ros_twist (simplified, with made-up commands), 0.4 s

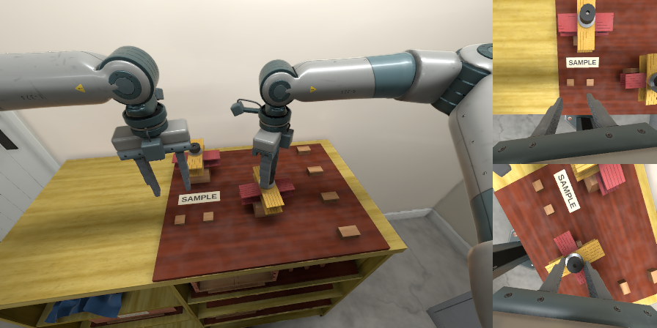R 519 -122 152, 0 0 -100, 85 -53 0, 46. L 480 123 190, 0 1 -100, 13 -99 -1, 59. Base. Camera 139 -11 558, 73 -10 -67, -13 -99 0

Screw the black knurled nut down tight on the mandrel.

right_twist: {linear: {x: 0.000, y: 0.000, z: 0.000}, angular: {x: 0.00, y: -0.01, z: -1.66}}
right_gripper: {position: 0.029}
left_twist: {linear: {x: 0.000, y: 0.000, z: 0.000}, angular: {x: 0.00, y: 0.00, z: 0.00}}
left_gripper: {position: 0.059}
cmd_vel: {linear: {x: 0.000, y: 0.000}, angular: {z: 0.000}}
